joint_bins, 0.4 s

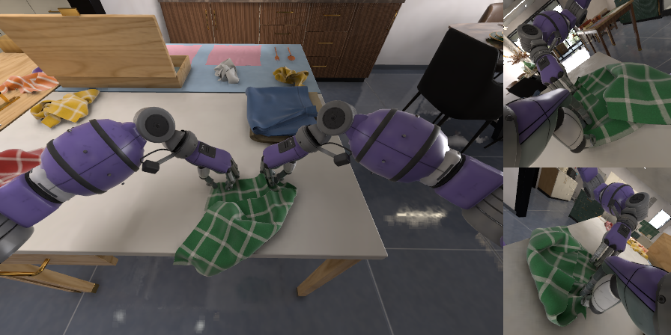R joints 88 40 -66 93 95 -65 -50, 494 -62 819, 0 5 -100, -4 100 5, 0, tips 14 42 123, 21 52 126, 2 49 125, -12 47 121. L joints 80 42 -57 98 89 -69 -46, 482 83 815, 0 -3 -100, -3 100 -3, 19, tips 15 -31 124, 21 -65 125, 4 -66 125, -13 -66 122. Torso joints 373. Base. Head 0 50. Camera 180 0 1248, 64 0 -77, 0 -100 0

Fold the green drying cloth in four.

129 125 127 128 125 129 132 0 128 128 128 128 128 128 128 128 128 128 128 128 127 130 129 128 129 128 126 0 130 107 121 127 140 125 128 134 125 128 132 128 128 128 128 128 128 128
